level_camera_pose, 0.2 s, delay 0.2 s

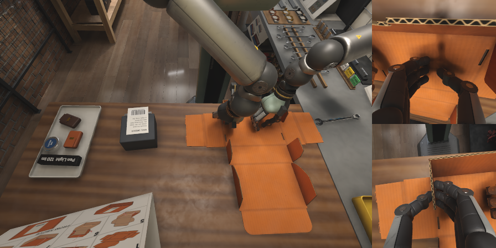R 160 570 379, 0 91 41, 100 0 1, 0, tips 0 -9 143, 23 8 146, 0 9 146, -23 10 147. L 310 590 359, -15 97 -18, 99 15 -3, 14, tips 0 14 143, 23 -16 145, 0 -17 146, -23 -17 146. Base. Camera 612, 1 86 52, 100 -2 0
R540643345500591541600500501000t500500500i500500500m500500500r500500500 L578648340485597482599515497014t500500500i500500500m500500500r500500500 B500500500

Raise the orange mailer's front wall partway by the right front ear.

R540633346499594533600500501006t500495500i500504500m500505500r500505500 L578649340485597482599515497019t500504502i500498501
